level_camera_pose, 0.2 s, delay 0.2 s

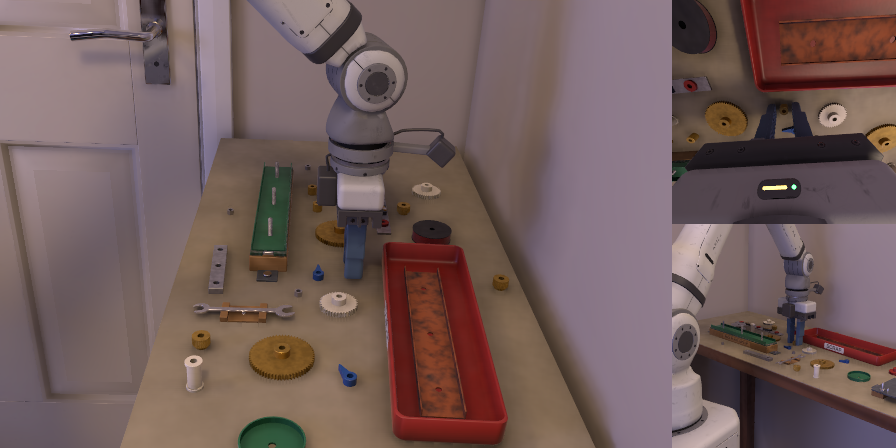R 40 427 723, 0 100 0, 2 0 -100, 22. Base. Camera 444, 2 47 89, 100 -5 0
R510607431500600500502500400022 B500500500

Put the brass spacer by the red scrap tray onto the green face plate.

R510607431500600500502500400000
